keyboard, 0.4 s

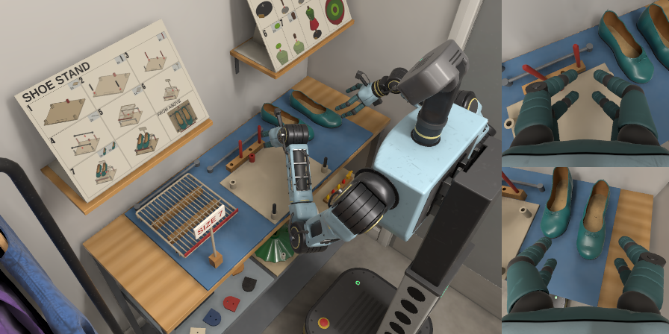R 327 1110 1279, -62 71 33, 47 0 88, 93, tips 19 -55 131, 19 54 131, -19 54 131, -19 -54 131. L 52 1116 1114, -26 70 67, 94 1 35, 21, tips 19 19 131, 19 -18 131, -19 -18 131, -19 18 131. Base. Camera 1253, -2 75 66, 100 2 0

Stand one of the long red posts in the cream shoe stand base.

L> a18 f15 w21 i2 q1 j1
